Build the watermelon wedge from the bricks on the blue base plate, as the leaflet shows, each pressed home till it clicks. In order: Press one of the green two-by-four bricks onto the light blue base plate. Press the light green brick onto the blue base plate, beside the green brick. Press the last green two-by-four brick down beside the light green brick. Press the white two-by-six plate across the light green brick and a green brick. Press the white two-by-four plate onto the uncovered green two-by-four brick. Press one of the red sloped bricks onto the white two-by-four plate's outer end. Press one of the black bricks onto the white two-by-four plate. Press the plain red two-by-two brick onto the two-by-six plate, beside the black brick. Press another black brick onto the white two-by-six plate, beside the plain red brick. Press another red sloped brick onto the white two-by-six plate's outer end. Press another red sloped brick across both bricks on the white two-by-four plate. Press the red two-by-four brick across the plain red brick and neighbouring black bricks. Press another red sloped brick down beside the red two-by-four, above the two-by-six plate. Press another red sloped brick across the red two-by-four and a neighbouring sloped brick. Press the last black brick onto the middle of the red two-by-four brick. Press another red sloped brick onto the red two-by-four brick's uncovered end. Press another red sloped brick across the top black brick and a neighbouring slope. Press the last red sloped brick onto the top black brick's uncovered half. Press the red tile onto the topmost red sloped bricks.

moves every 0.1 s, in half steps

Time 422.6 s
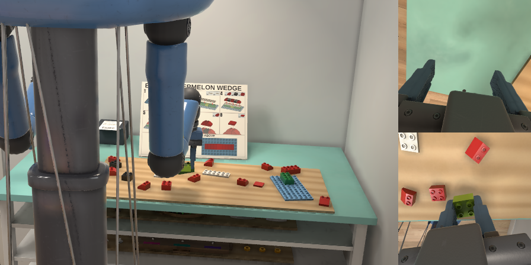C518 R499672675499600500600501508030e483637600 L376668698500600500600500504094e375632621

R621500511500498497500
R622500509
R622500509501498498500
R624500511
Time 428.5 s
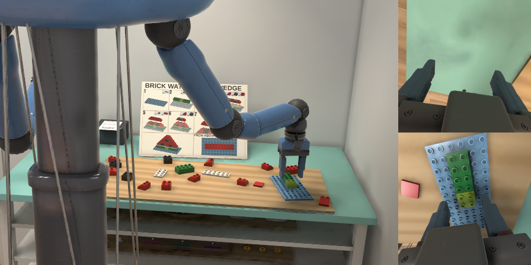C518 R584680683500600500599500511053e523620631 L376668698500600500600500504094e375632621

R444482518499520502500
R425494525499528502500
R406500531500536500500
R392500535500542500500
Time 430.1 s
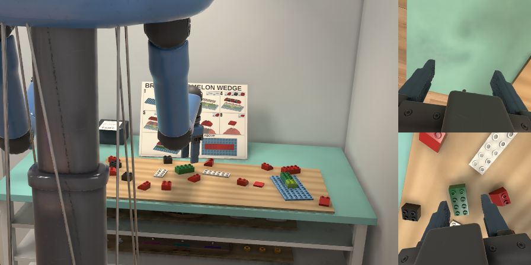C518 R498680711501600500551499414053e487629633 L376668698500600500600500504094e375632621

R479504508502508501500
hold
R500498500
hold
hold
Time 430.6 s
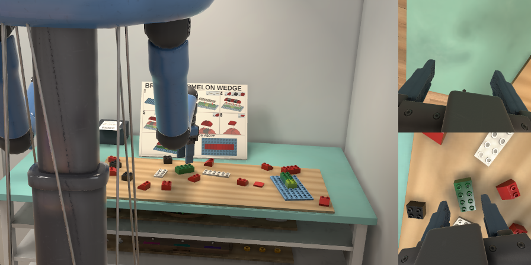C518 R495680712501600500548500412053e486629633 L376668698500600500600500504094e375632621

R501506498
R501514498
R500522497
R498526499
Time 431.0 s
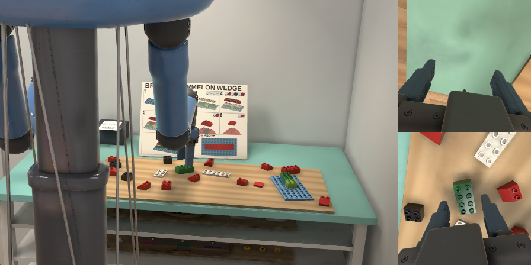C518 R495683712500600500548500412053e487629633 L376668698500600500600500504094e375632621

R500528500
R500526500
R501520498
R500512497
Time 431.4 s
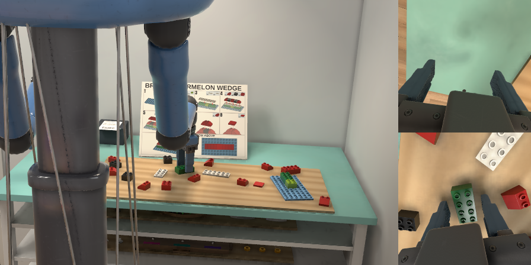C518 R495689712500600500548500412053e486629632 L376668698500600500600500504094e375632621

R500506500
R500502500
hold
R500498500500500500460
R500498500500500500460
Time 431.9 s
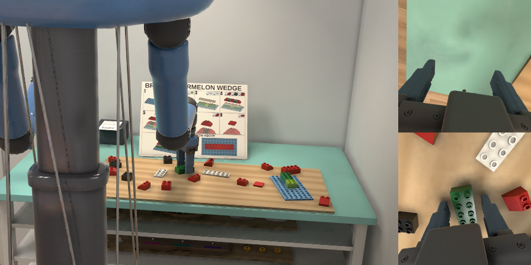C518 R495690712500600500548500412053e486629632 L376668698500600500600500504094e375632621

R500500500500500500460
hold
R500498500500500500462
hold
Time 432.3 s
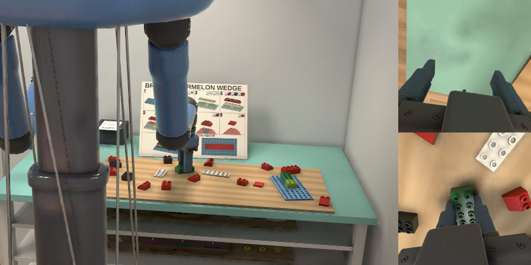C518 R495690712500600500548500412030e486629632 L376668698500600500600500504094e375632621

hold
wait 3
R501486498
R507472495500498500500
R519464490500492500500
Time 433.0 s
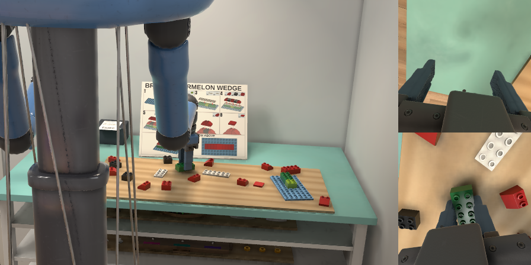C518 R496686712501600500549500413030e487630632 L376668698500600500600500504094e375632621

R534460482500488500500
R552458474499482502500
R569460470499474502500
R586472463500468500500
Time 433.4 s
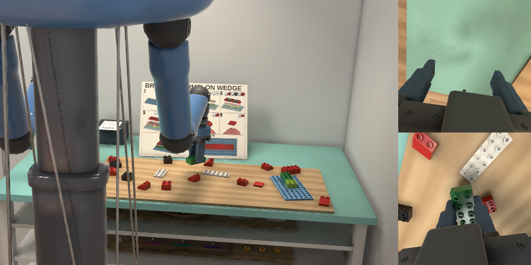C518 R507677707499600500561501421030e490630629 L376668698500600500600500504094e375632621

R596486457498464499500
R600494453498462499500
R600498453500462497500
R600500453500462497500
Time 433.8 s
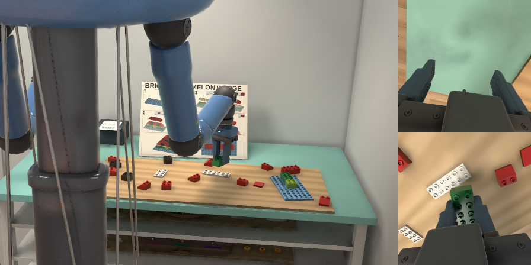C518 R529676697500600500581501441030e496631625 L376668698500600500600500504094e375632621

R602500454500462500500
R602500454500462500500
R602500454500462497500
R602500454500462497500
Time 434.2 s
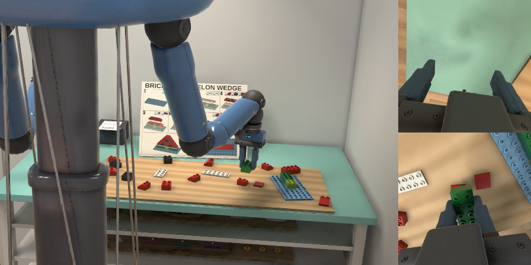C518 R552676686499600501595501467030e504630623 L376668698500600500600500504094e375632621

R602500454498462499500
R602504454498462499500
R599510457501462498500
R587514462501468498500
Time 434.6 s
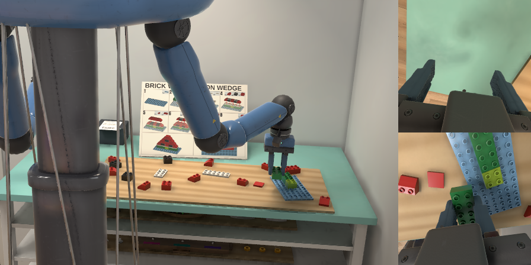C518 R574677676499600501600501496030e515627624 L376668698500600500600500504094e375632621

R572514467500474497500
R552514477498480499500
R536512484498486499500
R518506492501492498500
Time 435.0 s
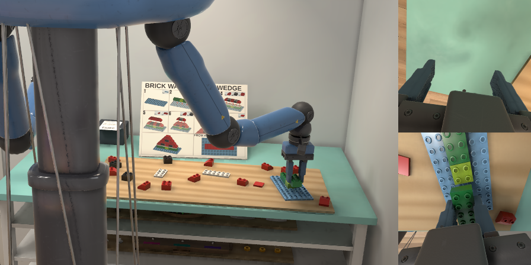C518 R587680671500600500599500512030e522623624 L376668698500600500600500504094e375632621

R504502498
hold
hold
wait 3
R500504500
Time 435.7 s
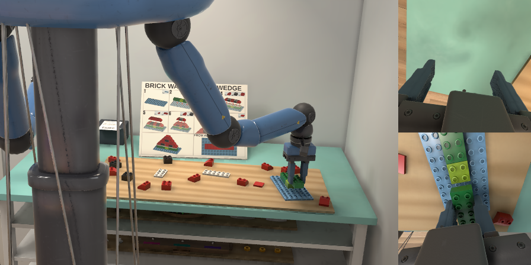C518 R588681670500600501599500514030e523623624 L376668698500600500600500504094e375632621

R500510500
R500512500
R498512499
R500514500
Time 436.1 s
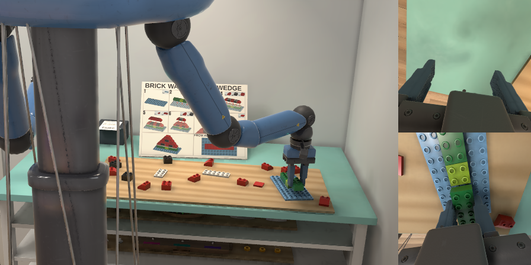C518 R588683670500600501599500513030e523623624 L376668698500600500600500504094e375632621

R499516502
R499514502
R500512500
R502510501
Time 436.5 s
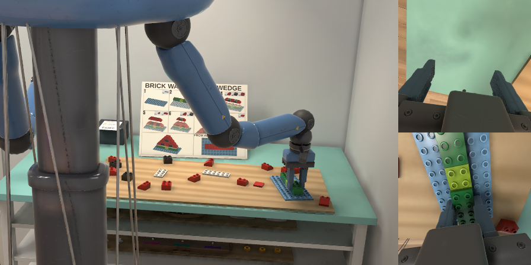C518 R588687671500600501599500514030e523623624 L376668698500600500600500504094e375632621

R500510500
R500512500
R498520499
R498526499
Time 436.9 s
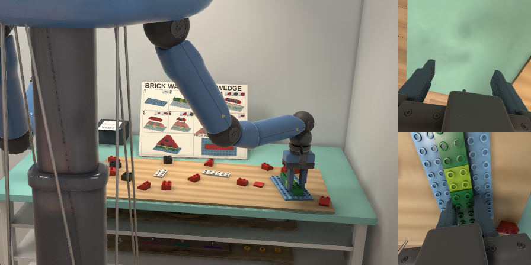C518 R588687671500600501599499514030e523622624 L376668698500600500600500504094e375632621

R498532499
R498532499
hold
R498520499
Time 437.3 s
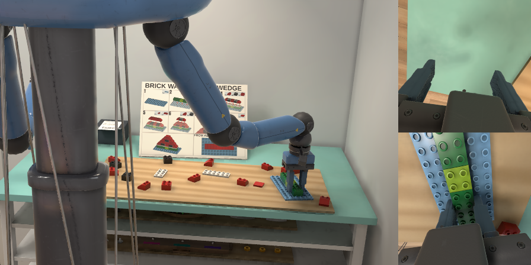C518 R588688671501600501599499514030e523622624 L376668698500600500600500504094e375632621

R498514499
R498508499
R498502499
hold
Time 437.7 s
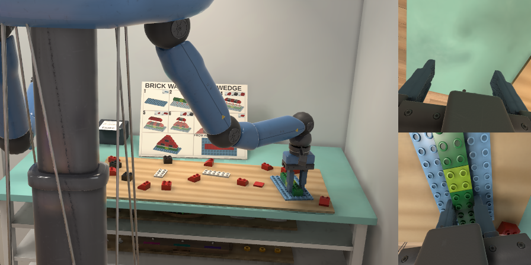C518 R588688671500600501599499514030e523623624 L376668698500600500600500504094e375632621

R498500499
hold
hold
R500500500499500502523
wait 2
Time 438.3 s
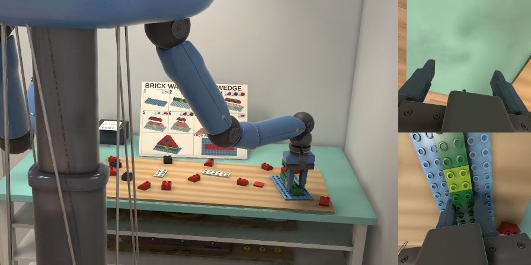C518 R588688671500600501599500513033e523623624 L376668698500600500600500504094e375632622

hold
R500500500
hold
hold
hold
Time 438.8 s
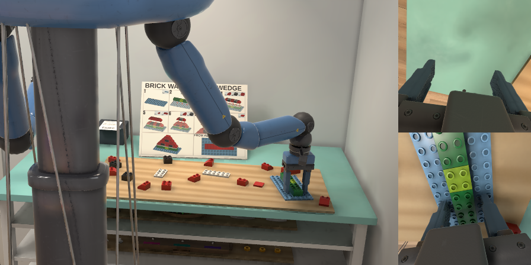C518 R587688671500600500599500513053e523623624 L376668698500600500600500504094e375632621

R500486500
R500474500
R500472500
R497472500
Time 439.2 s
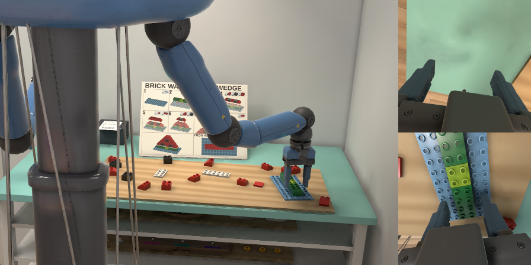C518 R588683671500600500599500513053e523623624 L376668698500600500600500504094e375632621

R488470505500494500500
R474472514500486500500
R458484524500478500500
R444496533500470500500
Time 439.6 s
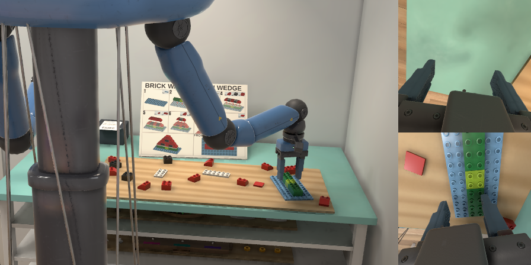C518 R580679675500600501596500526053e519624624 L376668698500600500600500504094e375632621

R426500544500462500500
R411500552500454500500
R404500554500450500500
R403500556500450500500
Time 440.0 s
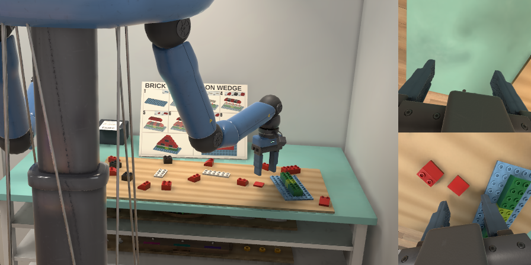C518 R561679686500600500581500558053e510628625 L376668698500600500600500504094e375632621

R403500556499450502500
R404500557499448502500
R404502557502448501500
R404506554502450501500
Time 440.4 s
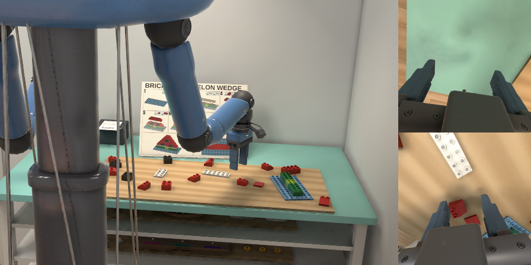C518 R539679699500600500552500585053e502629629 L376668698500600500600500504094e375632621

R416508546502458501500
R433506540502464501500
R449506530500472500500
R464506519500482500500
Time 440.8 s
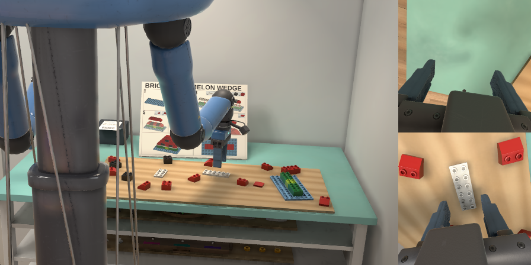C518 R525681707500600500529500596053e497628632 L376668698500600500600500504094e375632621

R482504511502490501500
hold
hold
hold
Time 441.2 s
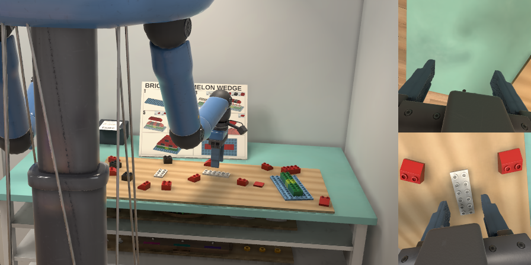C518 R524681708500600500526500597053e496628633 L376668698500600500600500504094e375632621

R498506499
R498514499
R500522497
R501526498
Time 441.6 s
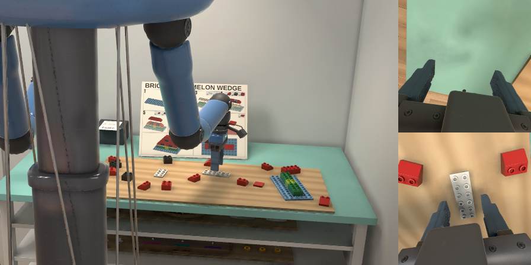C518 R523685708500600500526500597053e496628632 L376668698500600500600500504094e375632621

R501528498498500499500
R500526500
R498520499
R500512500
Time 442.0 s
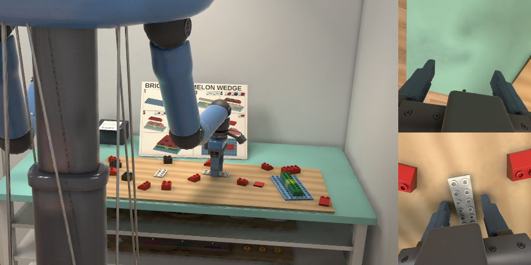C518 R523690707500600499526501597053e496628633 L376668698500600500600500504094e375632621

hold
R500500500
R500500500500500500460
R498500499500500500460
R500498500500500500460
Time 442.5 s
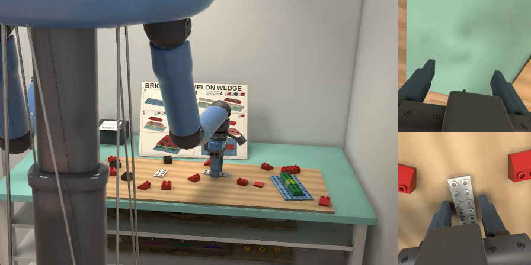C518 R523691707500600499526501597041e496628633 L376668698500600500600500504094e375632621

R500498500500500500460
R500500500500500500466
hold
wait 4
R511484496500506500500
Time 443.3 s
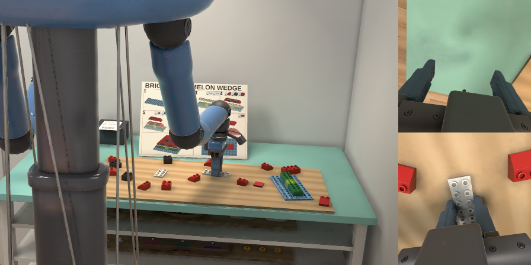C518 R523691707500600499526501597031e496628633 L376668698500600500600500504094e375632621

R524468491500514500500
R543456487500524500500
R560448483500532500500
R581444478500544500500
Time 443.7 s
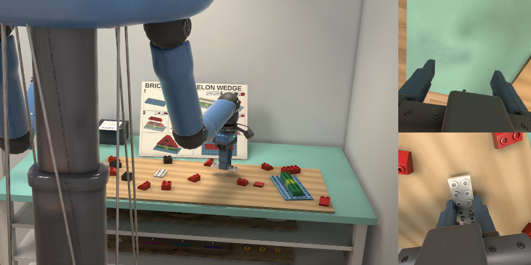C518 R532681705500600500542500591031e499628632 L376668698500600500600500504094e375632621

R599446473500554500500
R610460469500560500500
R617476467498562499500
R618498466498564499500
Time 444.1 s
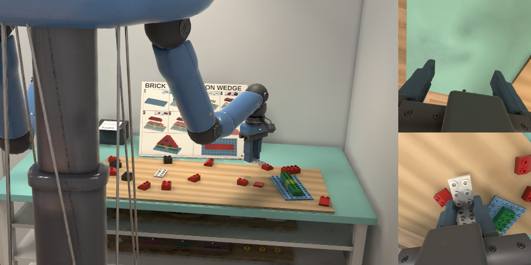C518 R556673698500600500578500563031e510624634 L376668698500600500600500504094e375632621

R614516467500564500500
R602524472500556500500
R585524476500546497500
R561522482500534497500
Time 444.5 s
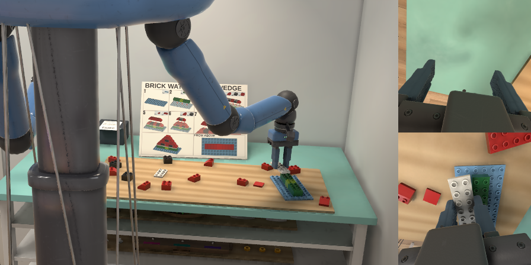C518 R579677692499600499597501524031e523617636 L376668698500600500600500504094e375632621

R542520489501522498500
R521512494501512498500
hold
R500500500
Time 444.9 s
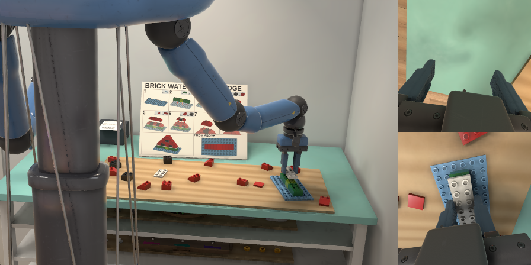C518 R585680690500600500599500513031e527615636 L376668698500600500600500504094e375632621

hold
hold
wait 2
R498504499
R500508500
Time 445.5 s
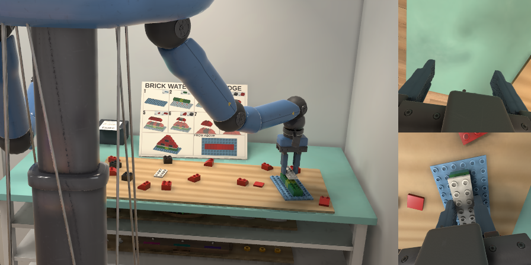C518 R585681690500600500599500513031e527615636 L376668698500600500600500504094e375632621

R500510500
R500510500
R498510499
R500506500
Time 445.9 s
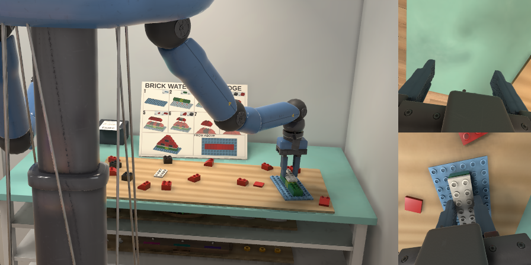C518 R585683691500600500599500513031e527614636 L376668698500600500600500504094e375632621

R500506500
R500508500
R498516499
R498524499
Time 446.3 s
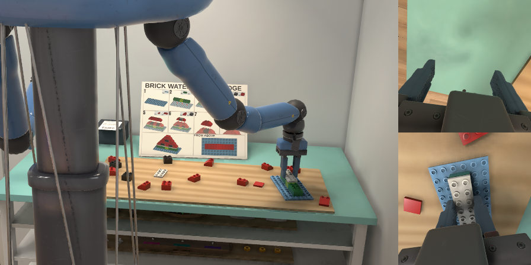C518 R585683691501600500599499513031e527614637 L376668698500600500600500504094e375632621

R498532499
R498540499
R498540499
hold
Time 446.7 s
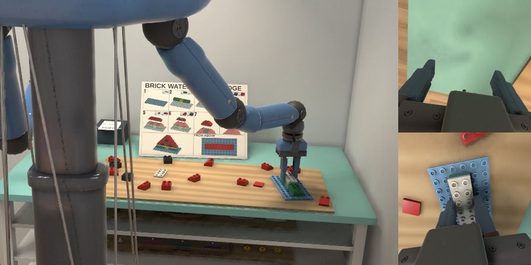C518 R585684691501600501599499513031e528613637 L375668698500600500600500504094e375632621

R498526499
R498518499
R498510499
R498502499
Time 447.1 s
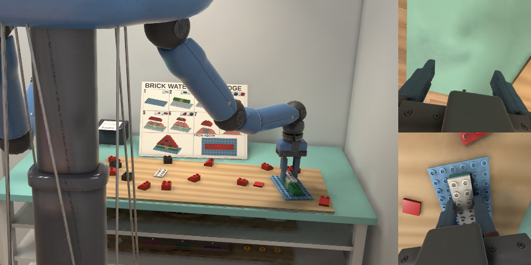C518 R585684691501600501599499513031e527614636 L376668698500600500600500504094e375632621

hold
hold
hold
R498502499499500502523
hold
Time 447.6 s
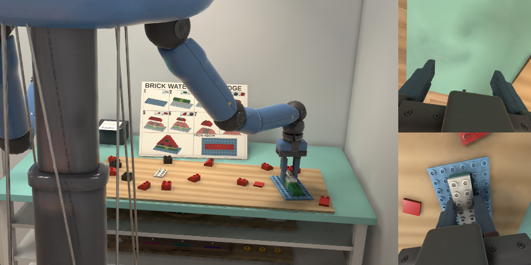C518 R585684691501600501599499513031e527614636 L376668698500600500600500504094e375632622

hold
hold
hold
hold
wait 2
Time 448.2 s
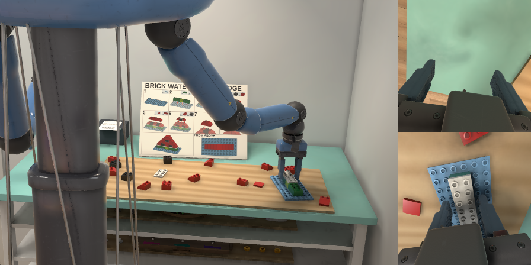C518 R585685691500600500599500513053e527614636 L376668698500600500600500504094e375632621

hold
hold
hold
hold
R500484500
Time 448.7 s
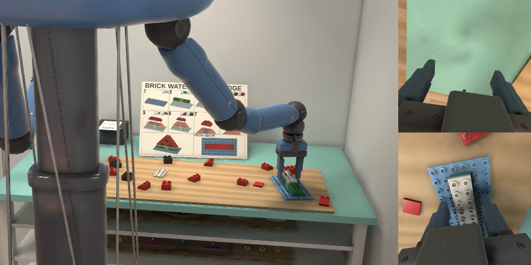C518 R585684690500600500599500513054e527614637 L376668698500600500600500504094e375632621

R497470500
R486466501
R473466503499502502500
R458466505499504502500
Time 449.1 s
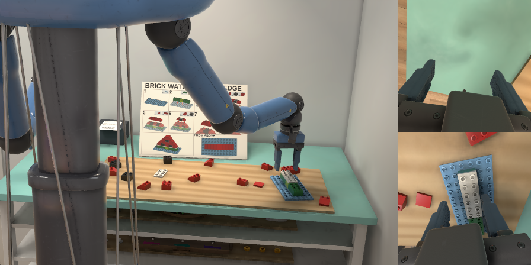C518 R581676691500600500599500512054e524616636 L376668698500600500600500504094e375632621

R440470508500506500500
R418480511500508500500
R402492512500510500500
R392500514500510500500
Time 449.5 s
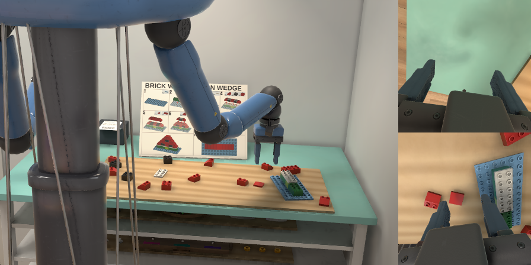C518 R562673694501600500600499506054e514624632 L376668698500600500600500504094e375632622

R386502514499512502500
R386500514499512502500
R386500514499510502500
R386502514500510503500
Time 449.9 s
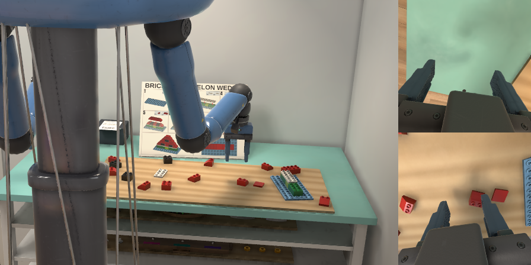C518 R536673697500600499600500497054e501629628 L376668698500600500600500504094e375632622

R386502514502512501500
R386500514500512500500
R386500514499512502500
R385500516500512503500
